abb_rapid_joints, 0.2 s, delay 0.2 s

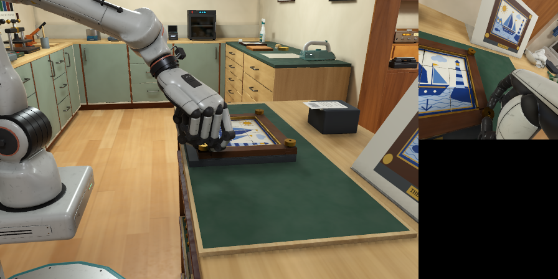R joints 13 -17 127 -35 43 29, 507 -139 44, 1 1 -100, 79 -62 0, 8, tips 24 47 154, 26 88 156, 9 64 89, -15 60 80, -31 59 72. Torso joints 330. Base. Camera 427 -855 346, 12 93 -36, 99 -13 1
MoveAbsJ [13.1,-16.7,127.1,-35.3,43.3,29.3], vmax, fine, tool0;
g_MoveTo 7.8;
Set_thumb [23.7,47.1,154.1];
Set_index [25.9,87.9,156.2];
Set_middle [9.4,64.5,89.0];
Set_ring [-14.6,60.4,79.9];
Set_little [-31.1,59.2,72.4];
Set_torso [329.9];
Set_base [0.0,0.0,0.0];

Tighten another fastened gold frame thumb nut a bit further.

MoveAbsJ [5.1,-11.7,122.5,-55.2,62.5,59.4], vmax, fine, tool0;
g_MoveTo 0.0;
Set_thumb [27.8,62.0,147.1];
Set_index [28.1,72.7,149.0];
Set_middle [9.4,64.6,89.1];
Set_ring [-14.6,61.4,78.9];
Set_little [-30.5,59.2,72.4];
Set_base [-0.2,0.0,0.0];
